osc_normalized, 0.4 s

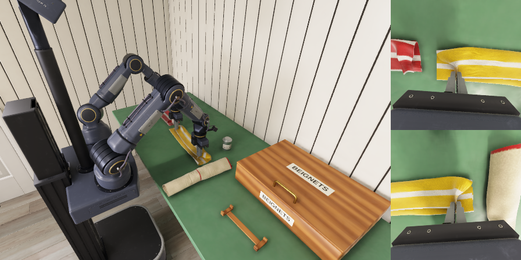R 513 -132 40, -3 0 -100, -7 -100 0, 3. L 533 180 40, -3 0 -100, -7 -100 0, 3. Base. Camera 14 -899 794, 44 71 -55, 85 -53 -1

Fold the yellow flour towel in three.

[-0.088, 0.005, -0.046, 0.000, -0.024, 0.000, 0.94, -0.084, 0.009, -0.052, -0.006, -0.031, -0.002, 0.94, 0.000, 0.000, 0.000]
